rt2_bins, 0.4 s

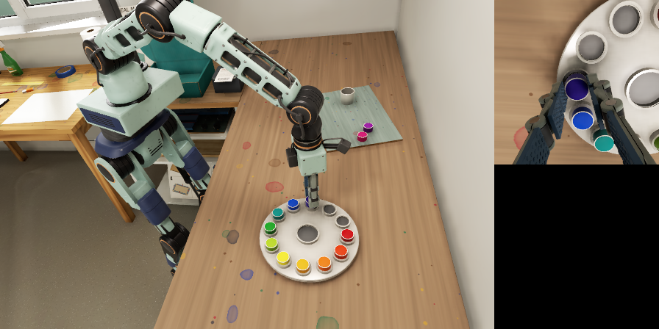R 656 -13 57, 1 0 -100, 63 -77 1, 28. Base. Camera 928 -554 745, -49 56 -67, 83 52 -17

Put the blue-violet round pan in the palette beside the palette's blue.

0 128 128 123 128 128 128 220 128 128 128
